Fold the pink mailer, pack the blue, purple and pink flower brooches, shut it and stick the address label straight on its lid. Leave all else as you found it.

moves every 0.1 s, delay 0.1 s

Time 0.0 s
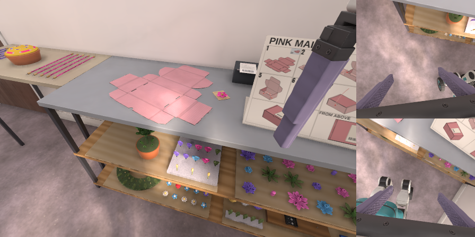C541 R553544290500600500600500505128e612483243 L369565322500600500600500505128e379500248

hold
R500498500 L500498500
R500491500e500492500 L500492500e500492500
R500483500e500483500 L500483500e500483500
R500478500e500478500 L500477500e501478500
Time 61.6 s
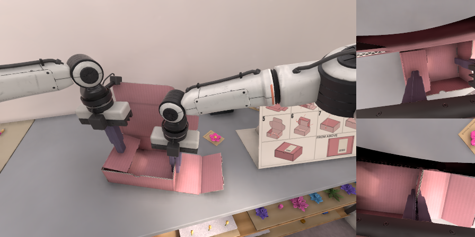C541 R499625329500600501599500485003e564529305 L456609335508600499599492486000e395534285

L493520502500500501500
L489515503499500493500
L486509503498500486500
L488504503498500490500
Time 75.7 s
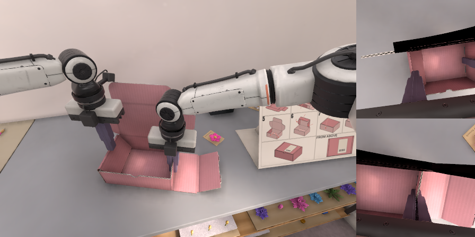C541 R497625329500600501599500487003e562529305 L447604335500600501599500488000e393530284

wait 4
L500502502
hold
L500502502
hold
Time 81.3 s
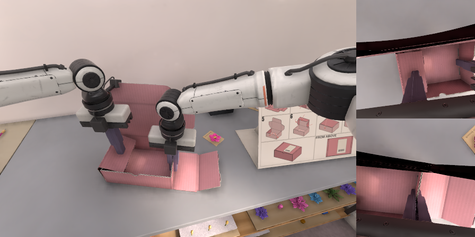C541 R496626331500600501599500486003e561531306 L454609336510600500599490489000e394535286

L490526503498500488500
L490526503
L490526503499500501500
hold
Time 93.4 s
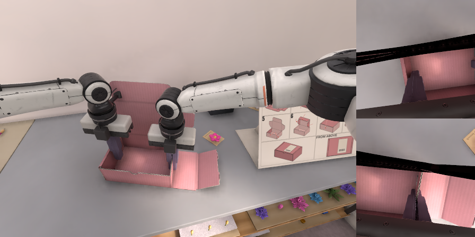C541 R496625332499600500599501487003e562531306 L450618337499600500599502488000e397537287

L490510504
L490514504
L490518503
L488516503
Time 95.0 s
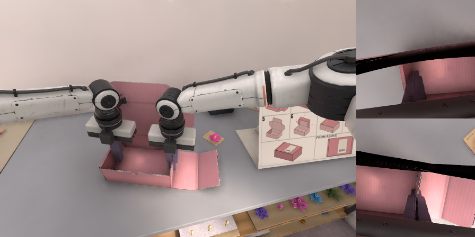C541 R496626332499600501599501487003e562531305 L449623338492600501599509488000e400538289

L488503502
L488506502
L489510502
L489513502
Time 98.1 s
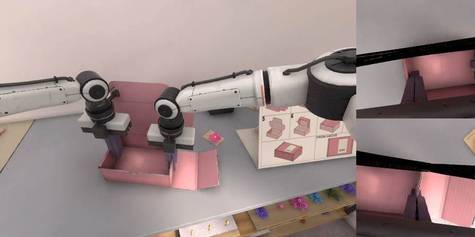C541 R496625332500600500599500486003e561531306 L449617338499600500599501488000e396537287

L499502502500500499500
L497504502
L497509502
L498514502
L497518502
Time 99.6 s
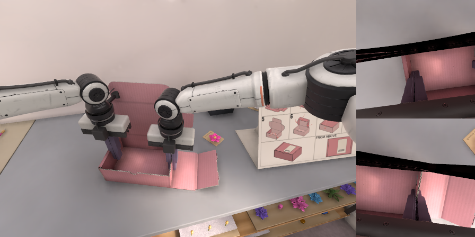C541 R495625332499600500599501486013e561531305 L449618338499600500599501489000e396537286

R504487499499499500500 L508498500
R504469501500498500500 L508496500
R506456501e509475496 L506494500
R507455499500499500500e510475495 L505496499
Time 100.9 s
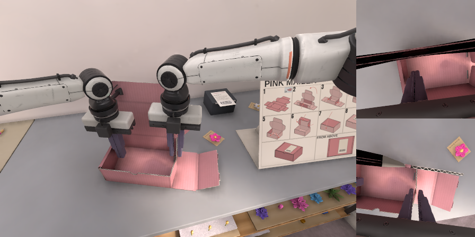C541 R499606331500600500599500488014e566520303 L453616337501600500599499488000e398536287

R500501500
hold
hold
R505495499500500500486 L504501498501513495500
R510490498 L508501496502527490500e486504490
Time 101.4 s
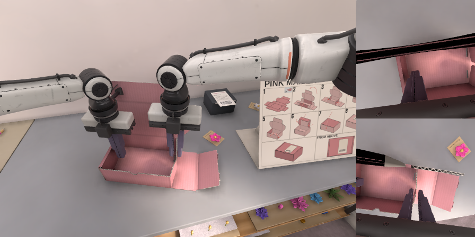C541 R500606331500600500599500488014e567520302 L454616336504600500598496481000e396537286

R510491498500501502500 L510501495503531489500e485505489
R510496498500500503500 L510500495504531489500e488507491
R513499499501500504500 L511501494505531488500
R515501499501500505500 L512502495506530488500
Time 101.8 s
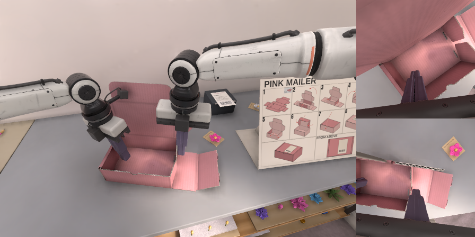C541 R506603330495600501599505488000e575519301 L459616333524597500572482433000e391540281

R520503498501500507500 L513502495507530488500
R523504497501500510500 L513503496509530488500
R525505497501500510500 L514504496510529488500
R524505497501500510500 L515504495511528487500
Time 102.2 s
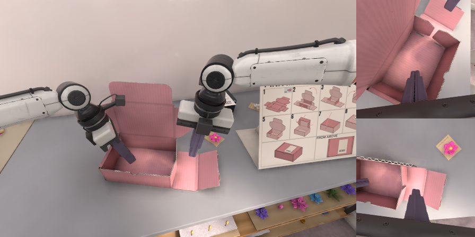C541 R515605329481598503597519488000e592522296 L465617331541591499532484407000e387546278

R524505496500500510500 L514504496512528487500e495513493
R524504497501500510500 L514504496512527487500e498512496
R524505497501500509500 L512505496510523489500
R524508497500500507500e528510479 L509508496507517492500
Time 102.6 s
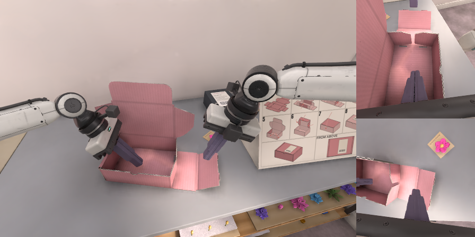C541 R525607327468595504594532489000e610527287 L470619330554584495497496400000e386552276

R523511498500500505500 L506511498504510496500
R522514497500500503500 L503515499502504498500
R521516497 L502517500
R519517498500500500500 L501516500500500500500
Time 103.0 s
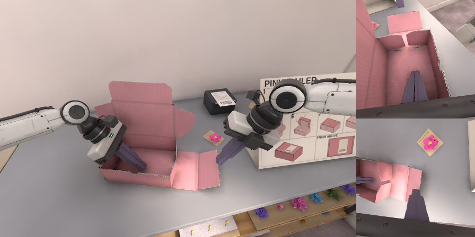C541 R536613326463593504592538489000e618532280 L472624330558581493488501401000e387556276

R512511499 L501515500
R505505501
L502515500
hold
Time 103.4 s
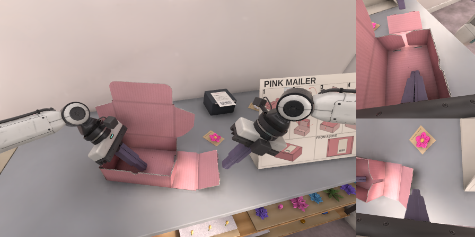C541 R538615326463593505592538489000e620533279 L472624330558581493488500401000e387556277

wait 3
R499500503 L501515499
hold
hold
R500501502
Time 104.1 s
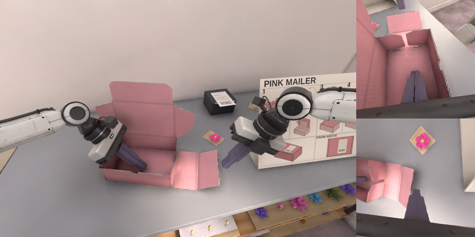C541 R538615327463593505592538489000e620533279 L472624330558581493488500401000e387556277

hold
R498507502
R494519502
R492524503
R492516503
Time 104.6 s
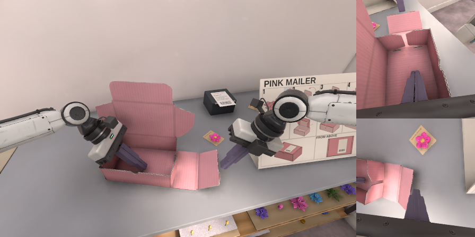C541 R536620327463593504592537489000e618536282 L472624330558581493488501401000e387556276

R489506503e491498509
R480499504
R475497504
R478498503
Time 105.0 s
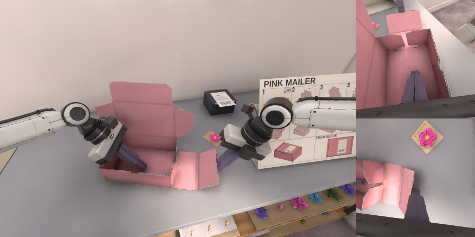C541 R529622328463593504592538489000e612535287 L472624330558581493488501401000e387557277

R483502504
R485509504
R488512503
L501515499
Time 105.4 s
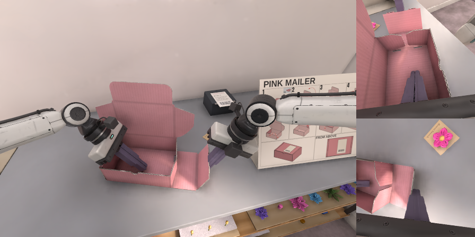C541 R523621329463593505592537489000e608535290 L471624330558581494488501401000e387557277

R492509502499500499500
R491501502499500496500 L501515499
R488494503498500492500
R486487503498500489500e469479517
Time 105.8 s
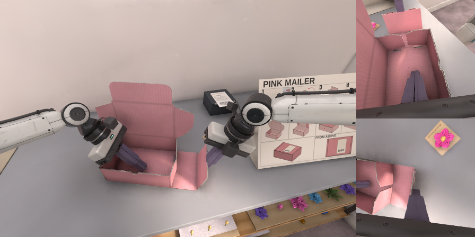C541 R522620329468595504594532488000e603532293 L471624330558581493488501401000e387557276

R485483503498500487500
R484483503498500487500
R482484503498499489500
R479485503499499491500 L502515498
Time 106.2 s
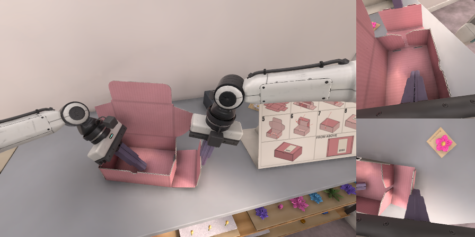C541 R518612330495600500599505488000e586523300 L471624330558581494488501401000e387556276

R475488503499500495500
R470490504500500500500
R466493505501499505500
R468495504500500506500
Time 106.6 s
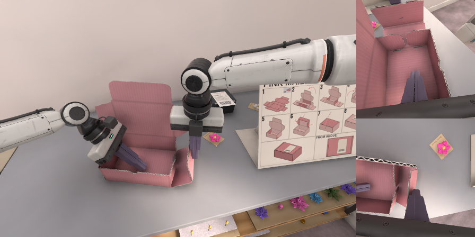C541 R508606331501600500599499488000e574520302 L472624330558581494488501401000e387556276

R469495504500500507500
R471498504500500506500e487501502 L503515498
R472500504500500505500
R474503504500500504500
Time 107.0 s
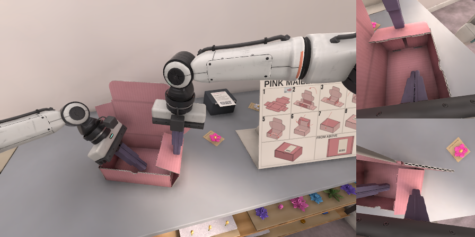C541 R495604332494600501599506488000e567521304 L472624330558581494488501401000e387556277

R478507504500500503500
R482509504
R487512503 L503515498
R491517502 L502515498
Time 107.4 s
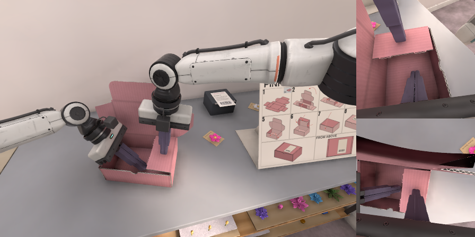C541 R487607333492600501599508487000e561524305 L471624330558582494488501401000e387556277

R498520502500499500500
R504520501500499498500
R509517501500500501500e508505501
R512512501501500510500e535503499
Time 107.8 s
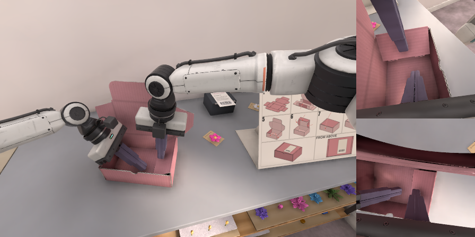C541 R487613333493600501599507488000e561528305 L472624330558581494488501401000e387557276

R513506501501500514500
hold
R504501501
hold
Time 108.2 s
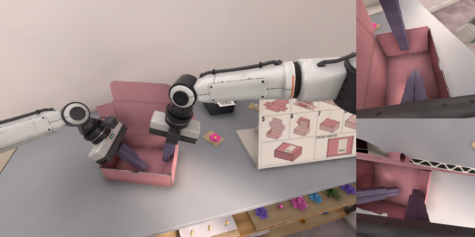C541 R490615333479598503597522488000e572529304 L472624330558581494488501401000e387557276

hold
R506503501499500493500 L499516497
R509504502498500486500
R513505502498501483500 L497517498
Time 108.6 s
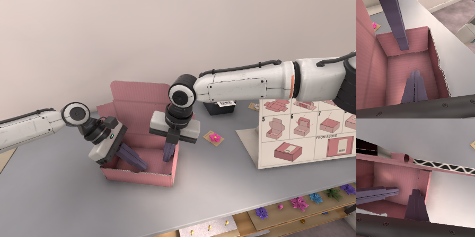C541 R491615333484599502598516489000e567528305 L472624330559581494488501401000e387557276

R515505502498501483500
R514504502498500488500
R511503502
hold
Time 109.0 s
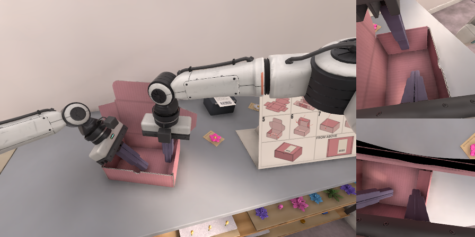C541 R493616333501600499599499488000e559528305 L473624330559580494488502401000e388557276

hold
L495518497
hold
hold
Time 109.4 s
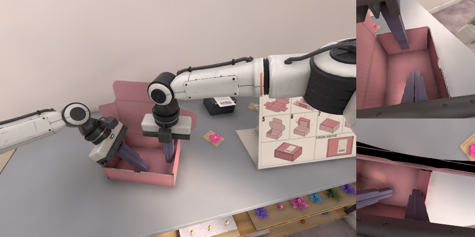C541 R493616333501600499599499488000e559528305 L473624330560580494488502401000e387557276

hold
hold
hold
hold
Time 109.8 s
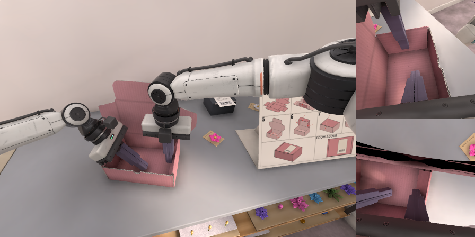C541 R493616333501600499599499488000e559528305 L473624330560580494488502401000e387557276

hold
hold
hold
hold
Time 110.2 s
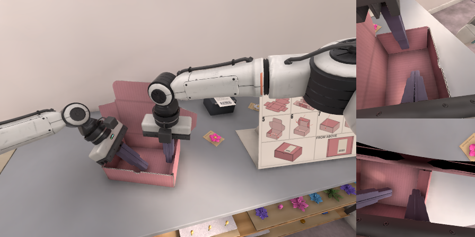C541 R494616333501600499599499488000e559528305 L473624330560580494488502401000e387557276

hold
hold
hold
hold
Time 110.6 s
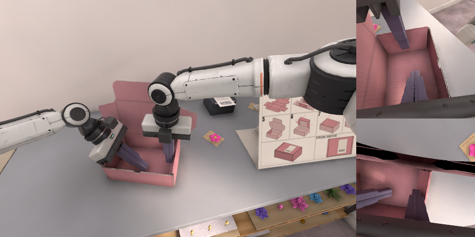C541 R494617333501600499599499488000e559528305 L473624330560580494488502401000e387557276

hold
hold
R502503503500501496500
R498506504500501495500 L496518497
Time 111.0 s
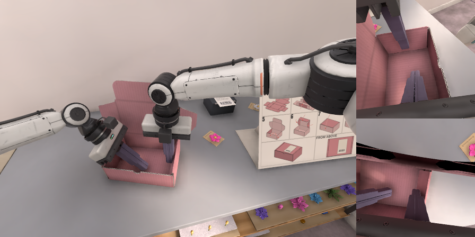C541 R493617333502600499599498488000e558528305 L472624331560580494488502401000e387557276

R496514504500501494500
R497521503499501494500 L497518497
R503517501499500495500 L496518497
R509510500e501500500 L495518497
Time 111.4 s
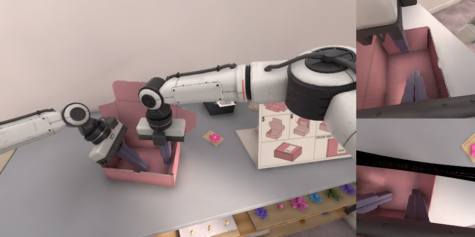C541 R492622333509600499599491487000e551532305 L473624331559580494488502401000e387557276

R513508500e507498501 L494518497
R514508500 L493518497
R511507500
hold
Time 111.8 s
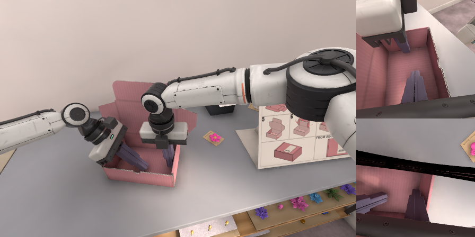C541 R495623333509600499599491487000e553531305 L472624331560580494488502401000e387557276

hold
hold
hold
hold
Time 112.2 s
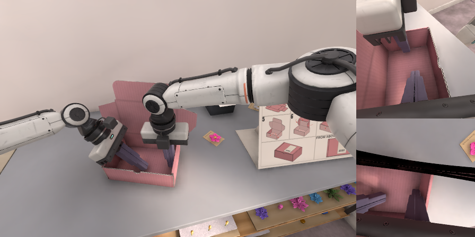C541 R495623333509600499599491487000e553531305 L473624331560580494488502401000e387557276

hold
hold
hold
hold
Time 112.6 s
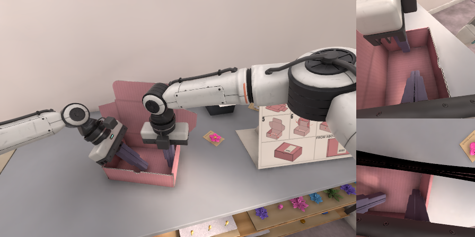C541 R495623333510600499599490487000e553531305 L473624331560580494488502401000e387557276

R507507501
R508510501
R508512501 L492518497
R509513501
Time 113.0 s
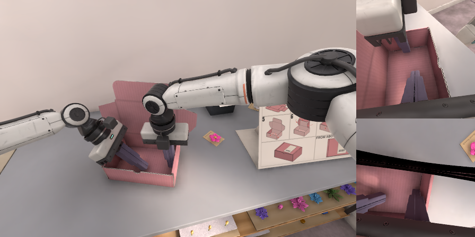C541 R495624333510600499599490487000e553532305 L473624331560580494488502401000e387557276

R509511501
hold
hold
R507501501
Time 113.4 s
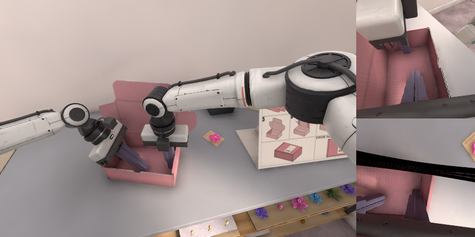C541 R495625333509600499599491487000e553532305 L473624331560580494488502401000e387557276

R506494501
R506487501500500500500
R507482502500500501500
R507480502500500501500
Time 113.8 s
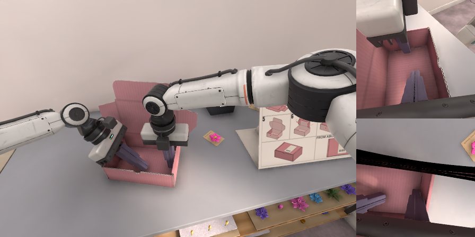C541 R495622332508600499599492487000e555530305 L473624330560579494488502401000e387557276

R507481503500500501500
R506488502e507491499
R506494502e503493499
hold
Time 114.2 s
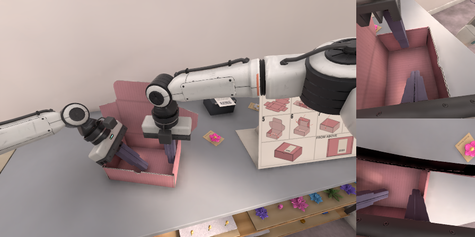C541 R495617332505600500599495487000e558527305 L473624330560580494488502401000e387557276

hold
R506502502500500502500
R506506502500500505500
R506512502500501503500
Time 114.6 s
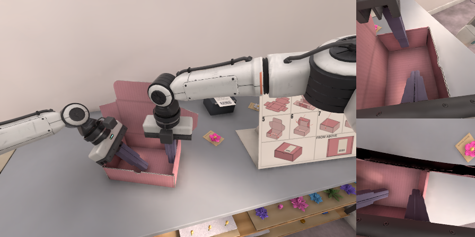C541 R496617333500600500599500488000e562527305 L472624331560580494488502401000e387558276

R506517502
R506521501
R506524501
R506522501
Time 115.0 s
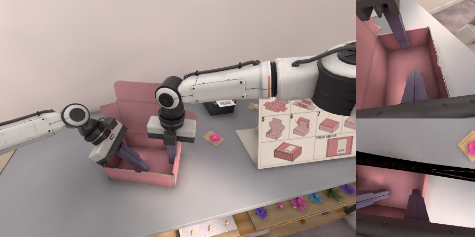C541 R496619333499600500599501487000e562529306 L473624331560580495488502401000e387558277

hold
hold
R501513502 L495511499
R496502502 L498502500
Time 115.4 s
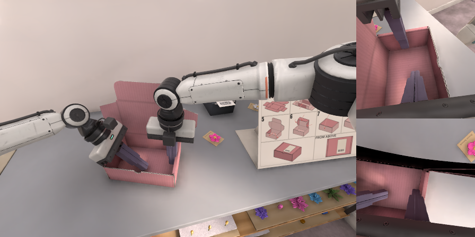C541 R496619333500600501599500487000e561529306 L472624331560580495488502401000e387558277

R492484503e496490498 L499483500e500486504
R490465503e498480496 L498461500e496477502
R498455498501499501500e506475495 L497446499
R509458492e515477495 L495446497499497502500
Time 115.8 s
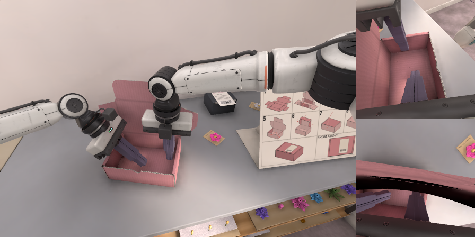C541 R493608333500600500599500487000e561521303 L472612330557582493488500401000e386549276

R526468482499498500500e532477492 L487458491496487505500
R540476472499497500500 L479470482493476507500
R548480467500496500500 L473478475491468509500
R551482466500495500500 L470483472489464511500
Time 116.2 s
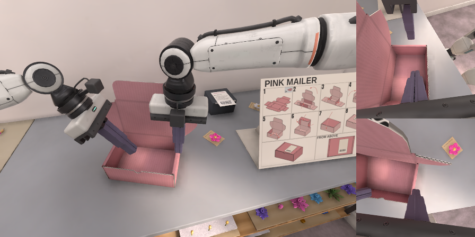C541 R506595324500600500600500491000e579512298 L465595324551586502514494401000e377539267

R552482467499496500500e554488475 L469485472488463511500
R553480469499496499500 L470485473488463511500
R553478470499495499500 L470484474488462512500
R552478471499495499500 L470484474488462512500
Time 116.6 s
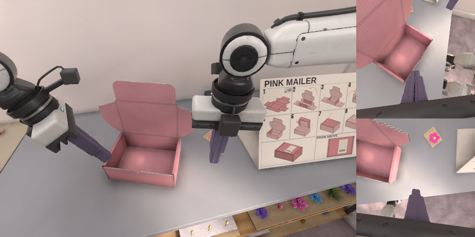C541 R529586310499600501600501498000e604509285 L452588312532594511566486427000e372533257

R552478472498496499500 L471484474489463512500
R548479475498496499500e540507460 L471483474489463512500e501484496
R529487484499497499500 L472482473488462512500e501484498
L474483474489464511500e502486499
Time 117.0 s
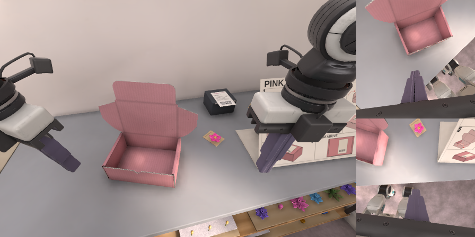C541 R550576298499600501600501504000e620512270 L437579299507600506599494484000e371527255

R501501500 L483490485493478507500
L494497495
hold
L501501500499500500500
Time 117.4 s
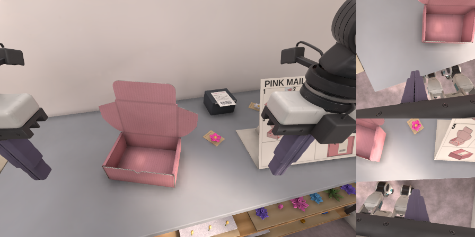C541 R551576298500600500600500504000e620511269 L433576295500600501600500504000e372524254

hold
hold
L500500500
R501500500
R501499499 L500499500
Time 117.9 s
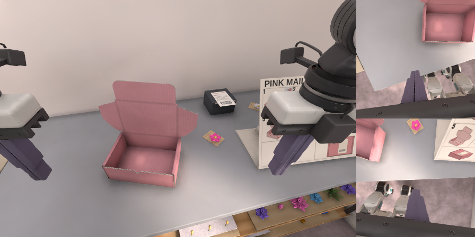C541 R551576298500600500600500504000e620511269 L433576295500600500600500504000e372524255

hold
R500500499
hold
hold
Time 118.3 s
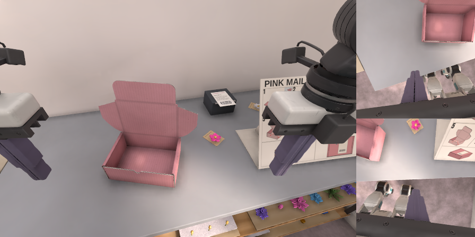C541 R551576297500600500600500504000e621511269 L433576295500600500600500504000e372524254

R501500500 L501500501
B500500495
B500500487
B500500479
B500500472
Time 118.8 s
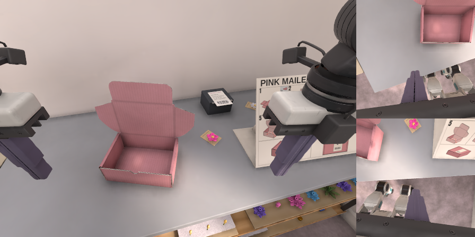C541 R551576297500600500600500504000e621512269 L433576295500600500600500504000e372524255

B500500466
B500500460
B500500453
R501500500 B500500447
